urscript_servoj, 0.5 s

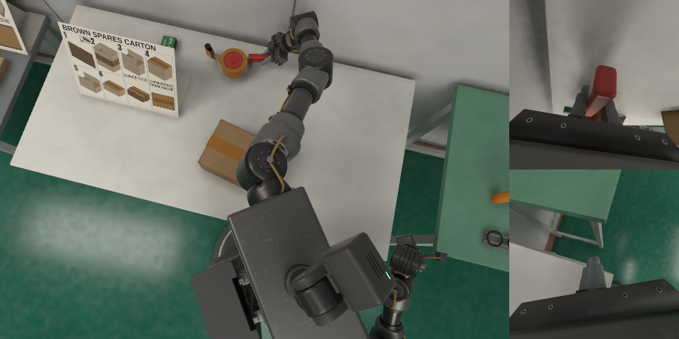R joints 25 14 -52 124 6 -113 -126, 469 -104 144, 50 -6 -86, -14 -99 -1, 0. L joints 71 35 120 42 54 40 -20, 295 770 50, -57 23 -79, -39 -92 1, 22. Torso joints 791. Base. Camera -6 106 1271, 8 20 -98, 93 -37 0
servoj([0.4322, 0.2521, -0.9014, 2.1725, 0.1061, -1.9671, -2.1951]) # right
rq_move(255) # right
servoj([1.2343, 0.6167, 2.1028, 0.7305, 0.9460, 0.6929, -0.3428]) # left
rq_move(204) # left
set_torso([0.791])
set_base([0.000, 0.000, 0.0000])

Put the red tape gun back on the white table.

servoj([0.4313, 0.2530, -0.9010, 2.1726, 0.1065, -1.9660, -2.1955]) # right
servoj([1.1544, 0.6674, 2.2438, 0.5800, 0.8850, 0.7947, -0.3178]) # left
rq_move(255) # left
set_base([0.000, 0.000, 0.0002])
